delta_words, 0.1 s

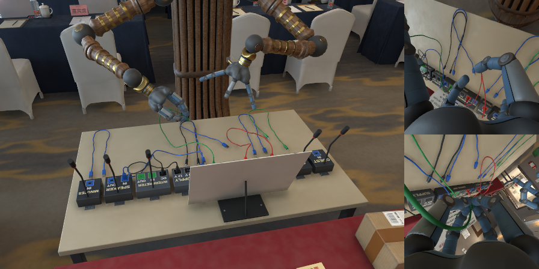R -83 775 1184, 79 59 -19, 59 -81 -5, 6, tips 0 -13 178, 14 -1 178, 1 13 177, -12 -2 177. L 121 756 1333, -40 91 -8, 24 19 95, 24, tips 0 22 163, 146 0 157, 0 -22 163, -146 0 157. Base. Camera 965, 0 60 80, 100 0 0

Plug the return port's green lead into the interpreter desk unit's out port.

R left 39 down 1 near 32 tipaway 3 cw 3 tipleft 7 close 6t500513492i482500489m499481489r518502489 L right 10 down 5 near 5 tipnear 3 cw 7 tipright 4 open 1t500500500i500500500m500500500r500500500 B500500500
